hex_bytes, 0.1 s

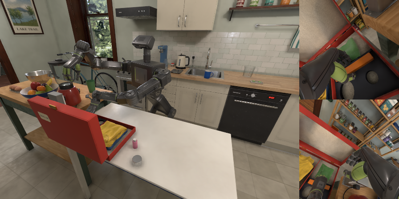R -478 272 822, -3 100 -9, -48 -10 -87, 21, tips 15 29 124, 21 65 125, 4 65 125, -12 66 121, -28 68 109. L -460 631 850, -1 100 0, 46 0 89, 37, tips 15 -21 125, 21 -73 125, 4 -73 125, -13 -73 122, -28 -75 109. Base. Camera 1469, 0 45 89, 100 -1 0

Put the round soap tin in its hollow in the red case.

800800800800800800C648008008008008008008008008008008008008008008008077FE7AC8008008009EA800800800800800800800800800800800800800800800800800800
